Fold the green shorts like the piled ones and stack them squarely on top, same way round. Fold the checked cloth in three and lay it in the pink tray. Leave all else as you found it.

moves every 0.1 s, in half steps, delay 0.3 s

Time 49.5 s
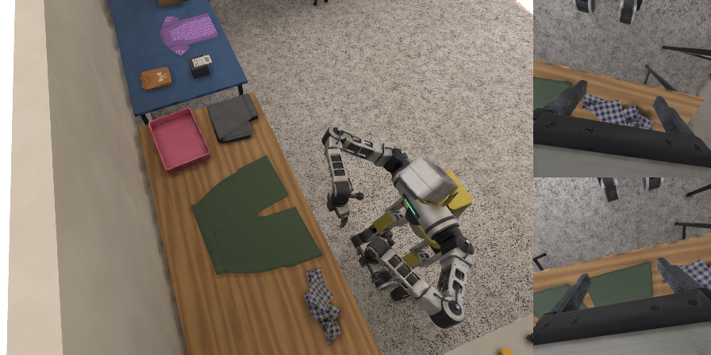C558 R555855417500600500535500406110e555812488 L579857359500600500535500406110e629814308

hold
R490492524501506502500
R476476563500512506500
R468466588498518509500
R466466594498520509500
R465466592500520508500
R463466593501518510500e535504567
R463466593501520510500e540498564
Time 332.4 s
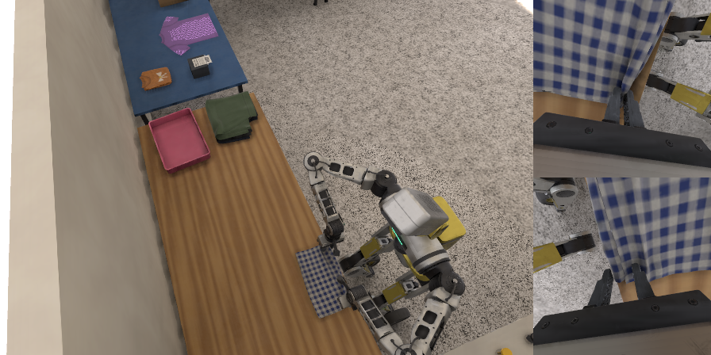C558 R548904397493600494406492466032e533822464 L565903337496599511593499536008e593817272

R502506501
R502506501501500498494
hold
R503506503499500498494
hold
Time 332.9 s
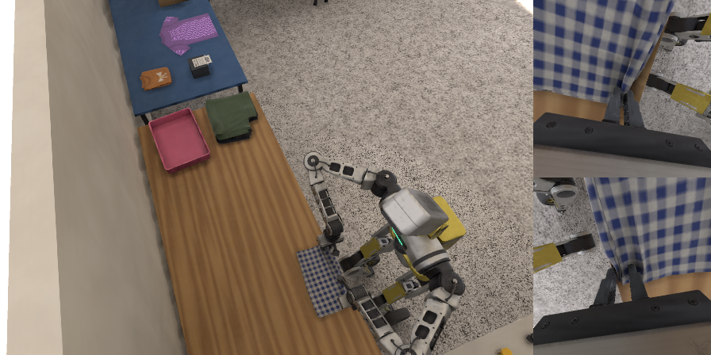C558 R548904397494600494406492466021e533822464 L565903337496599511593499536008e593817272

R503506503501500498497
hold
R502506501502500499497
hold
hold
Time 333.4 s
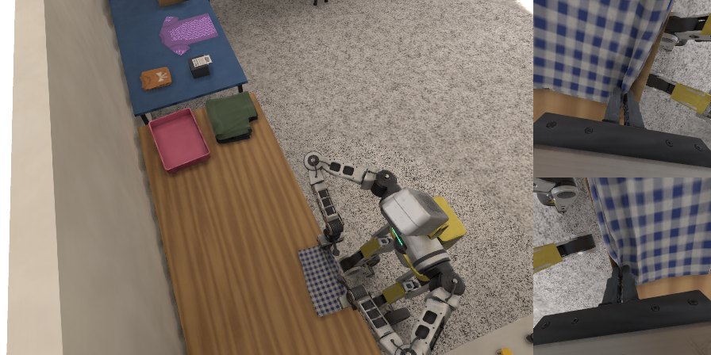C558 R548903397494600494406492466004e533822465 L565903337496599511593499536008e593817272

R499492502498500499500 L498492499499502502500
R494478502496500499500 L495478497498504507500
R489466499492502500500 L493466496498504509500
R487460497492502502500 L493460496499504511500
R482456497492500502500 L488456495499502511500
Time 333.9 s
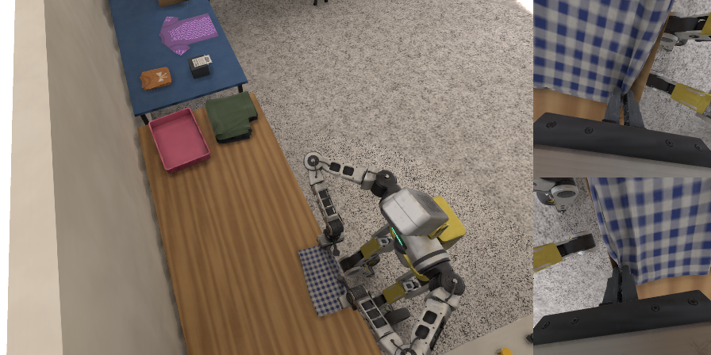C558 R548903397494600494407492465003e533822465 L565903337496599511593500536007e593816272

R479456493493500504500 L488456493499500513500
R479458491493500504500 L485458492501500512500
R477460492493498504500 L483460490501502510500
R478466494493500504500 L483464490500502508500
R482472495495500504500 L485472492500500508500
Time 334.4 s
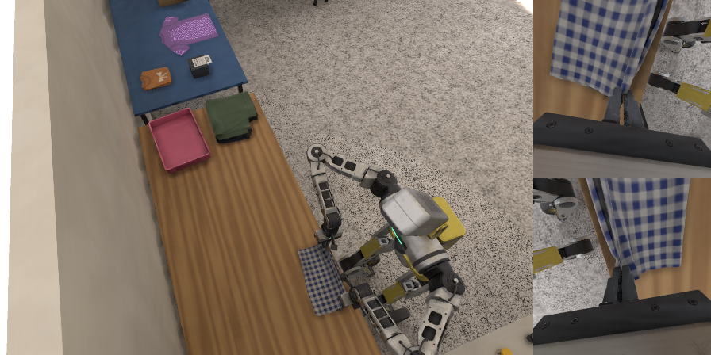C558 R544892396492599487406488467003e536818471 L562892335486599510594510534007e598811269

R489484497 L492486494
R496496499498500501500 Le502490501
Re502494499 L498500499
hold
R500500500
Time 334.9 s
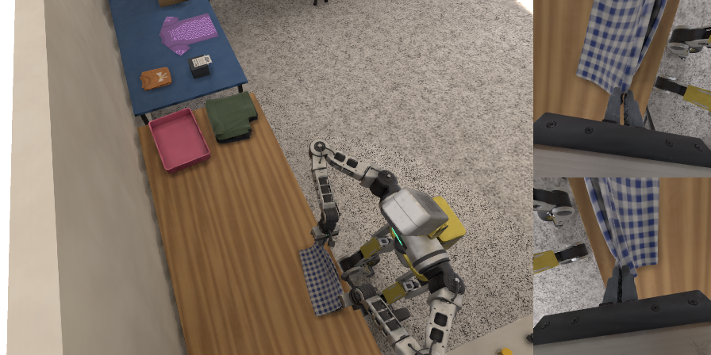C558 R539884394489598481407484467003e538815474 L558884333479597511593517533007e602808267

hold
hold
R496494499 L499494498
R491482498501500502500 L495484495499500502500
R486474495 L490474494
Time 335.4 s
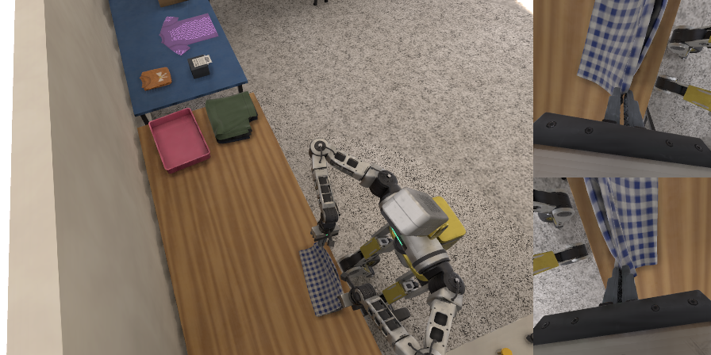C558 R539884394489598481407483467003e539814475 L558884333479597511593517533007e602806267

R484472494499500504500 L490472494497500503500
R482468495 L488468493497500503500
R482466495499500504500 L486466494497500503500
R481462493497500505500 L486464494497500505500
R479460493497500505500 L486460494497500505500
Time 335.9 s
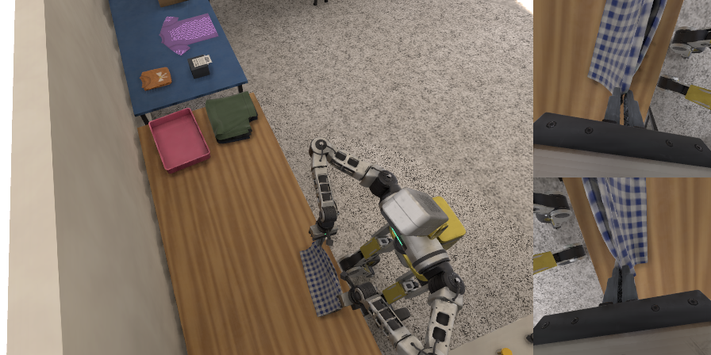C558 R536878393487597480407481467003e539812474 L556878332477597509593519533007e603804267

R479458493499500504500 L483458492
R479458493499500504500 L483456492497498503500
R479456491498500507500 L483456492496500507500
R479454493496500509500 L481454493496500509500
R478452494497500511500 L481454493496500509500e511478503
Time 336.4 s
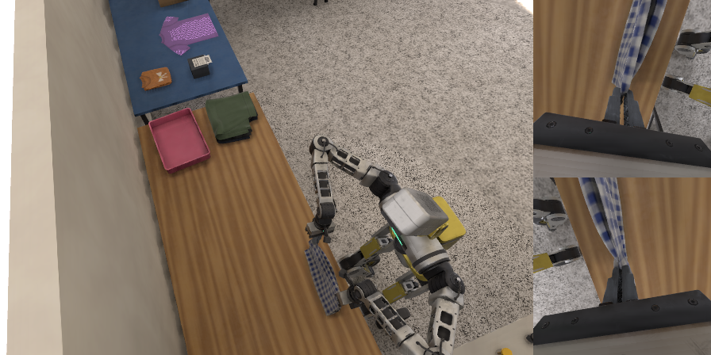C558 R531868391484596479408477467003e540808474 L552868331474596508592523532007e605800268

R478454494497500511500e506478500 L479454493496500509500e510476506
R478454494497500511500e506478500 L479456493496500509500
R478454494496500509500e506482500 L479454493497500511500
R478456496496500509500 L480454495497500511500
R481458497497500511500 L480456495496500509500
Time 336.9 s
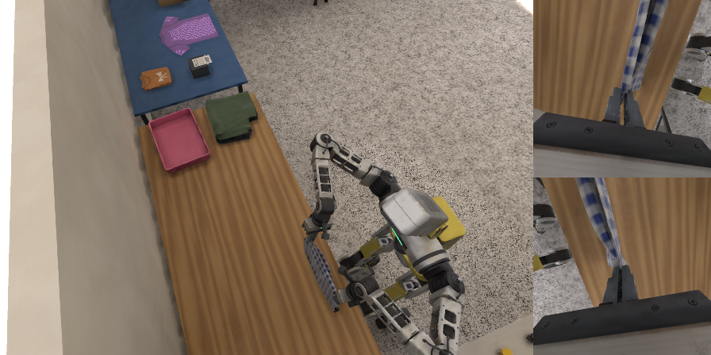C558 R525855389476594476411469468003e541804474 L547855329466594505590531531007e608795269

R481458497497502511500 L482458495496500509500
R482460495496500509500 L482460495496500509500
R484462496496500509500 L484462496496500509500
R485464498498500509500 L485466498496500507500
R485468498498500507500 L485468498498498507500
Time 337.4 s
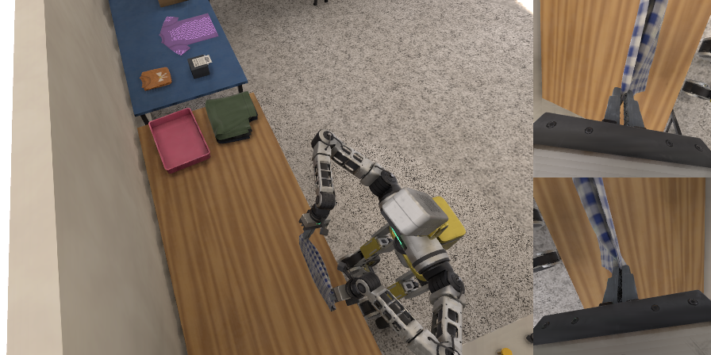C558 R520844387468591473414460470003e542800474 L541844328457590502586541530007e609791270

R487472497498500507500 L487472497498500507500
R492480500 L491480496
R498492501
hold
hold
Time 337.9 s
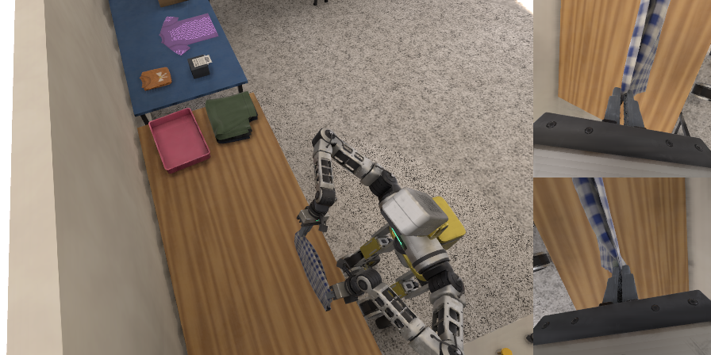C558 R516835387462588471416454470003e543797474 L537835327451587500583547529007e610789271

hold
hold
hold
hold
hold
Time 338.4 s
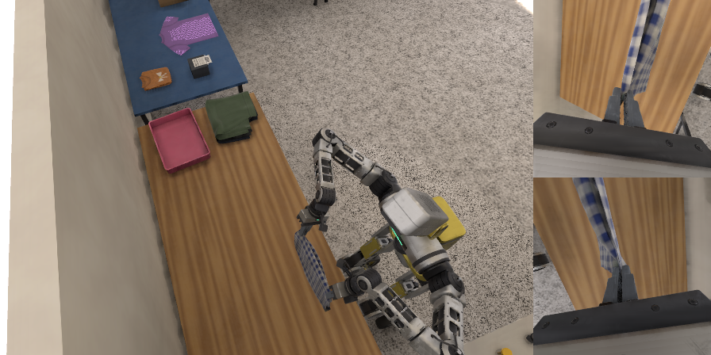C558 R516835387462588471417454470003e543797474 L537835327451587500583547529007e610788271

hold
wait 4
B500500496
B500500490
B500500483
B500500476
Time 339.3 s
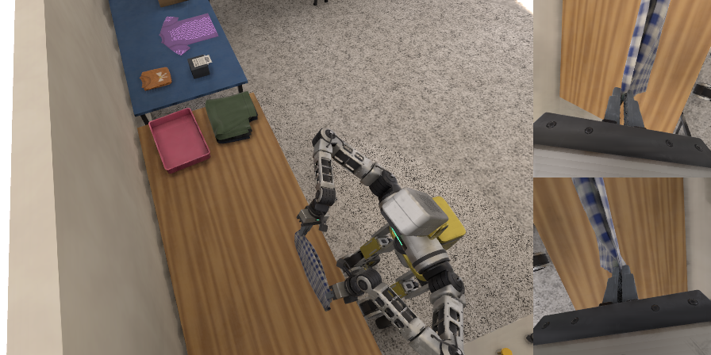C558 R516835387462588471417454470003e543797474 L537835327451587500583547529007e610788271

L501500502 B500500470
R499500502 B500500464
B500500457
B500500451
B500500446
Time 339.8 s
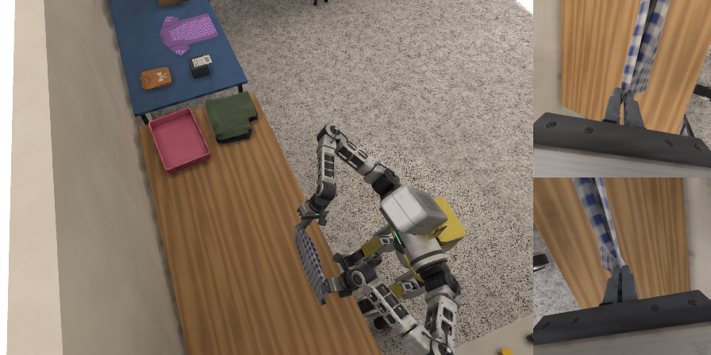C558 R516835395460588473415454476003e549797480 L533835334451587503585547523007e602788273

B500500441
R501500502 L498500501 B500500436
B500500431
B500500428
B500500424
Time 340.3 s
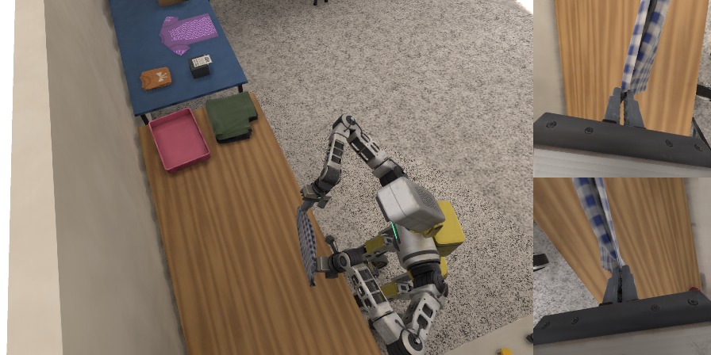C558 R520835416456588481412454492003e568797494 L525835353453587512588547507007e581788281

B500500421
R501500502500502500500 B500500419
B500500417
B500500415
B500500414
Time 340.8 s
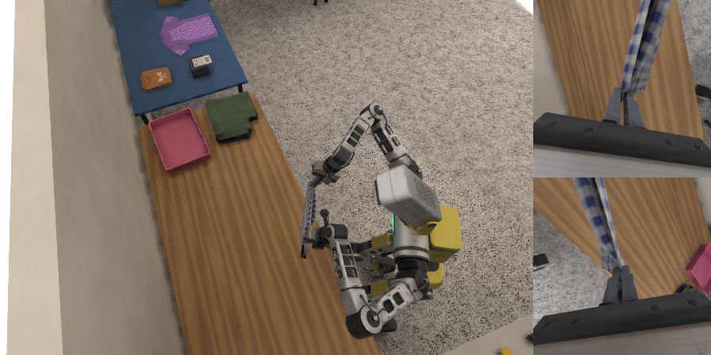C558 R532835446452588494413454517003e600797507 L519835384458587525587547482007e553788299

B500500415
B500500415
B500500415
B500500416
B500500419
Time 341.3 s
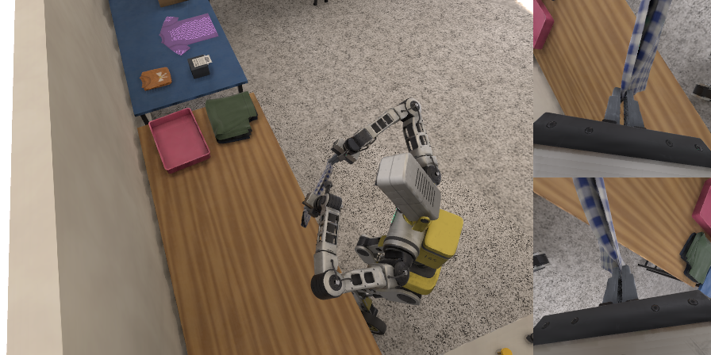C558 R555835474453588510423453544003e639797511 L524835419468587537577547456007e530788328

B500500421
B500500424
B500500427
B500500431
R499498498 B500500435
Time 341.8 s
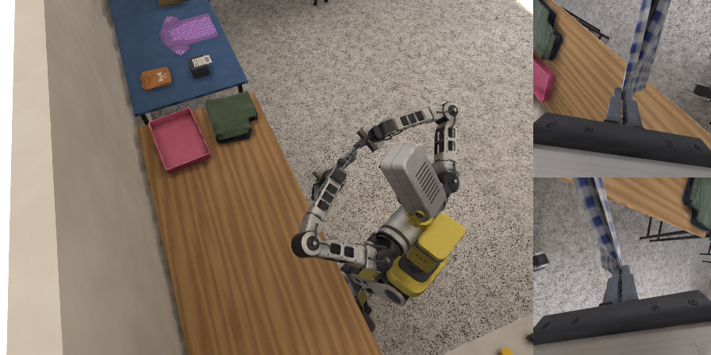C558 R586835493458588524440453565003e677797503 L539835450480587545560547435004e516788362

B500500440
B500500445
B500500451
L499500498 B500500457
R498500501 B500500463
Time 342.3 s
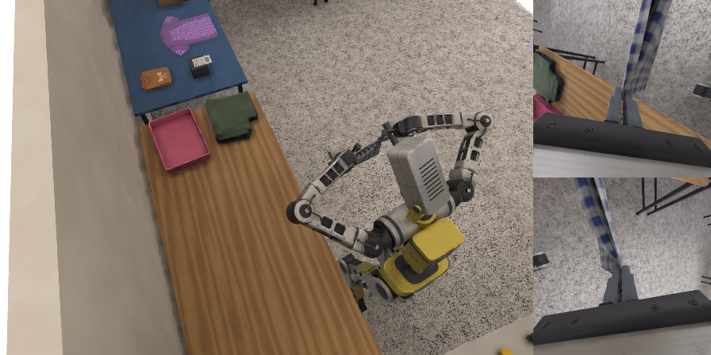C558 R614835501465588534458453578003e704797488 L558835472492587548541547422004e514788392

B500500469
B500500475
B500500482
R498500501 L498498499 B500500489
hold
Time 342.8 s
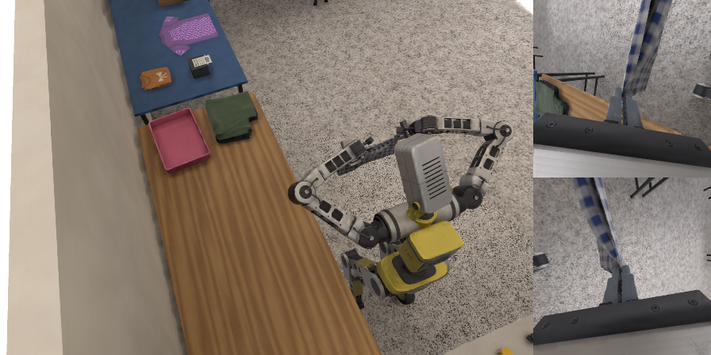C558 R631834503471588539471453584003e719797476 L572835482500587549529547417004e516788410

B503500499
B508500500
B514500500
B519500500
B524500499
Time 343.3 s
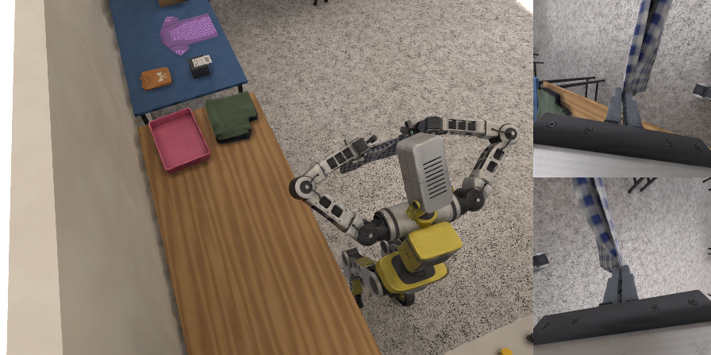C558 R635834503472588540474453585003e721797473 L575834484501587549526547416004e516788414

B530500499
B535500500
B540500500
B545500500
B549500500
